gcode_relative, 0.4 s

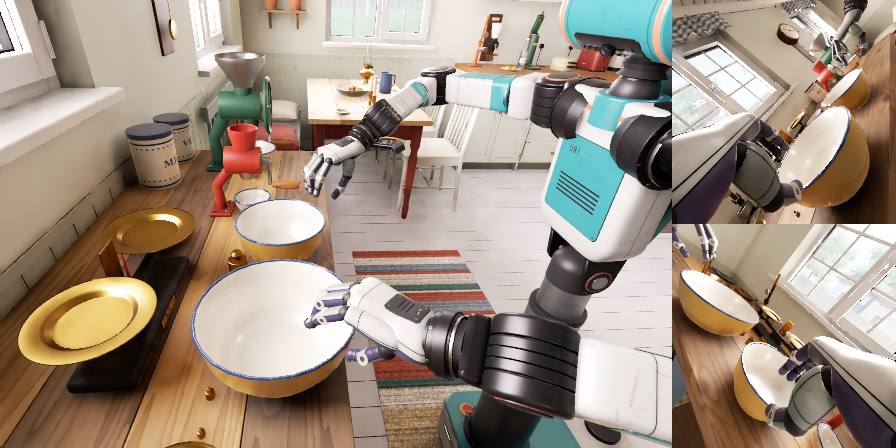R 549 -152 142, 31 19 -93, 79 48 37, 43, tips 15 18 122, 21 76 123, 4 77 123, -12 78 120, -27 78 107. L 552 275 159, 52 -28 -81, -55 62 -57, 43, tips 15 -18 122, 21 -76 123, 4 -77 123, -12 -78 120, -28 -80 107. Camera 596 597 519, -8 -85 -52, -100 7 4

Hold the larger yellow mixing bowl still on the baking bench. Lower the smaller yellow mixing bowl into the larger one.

T1 G91 G1 X0.4 Y0.1 Z-3.5 A0.4 B-0.1 C0.7 S44.1
T1 M100 (little) -1.4 1.7 -0.5
T2 G91 G1 X-0.9 Y-0.2 Z-2.8 A0.3 B-0.6 C-0.8 S44.3
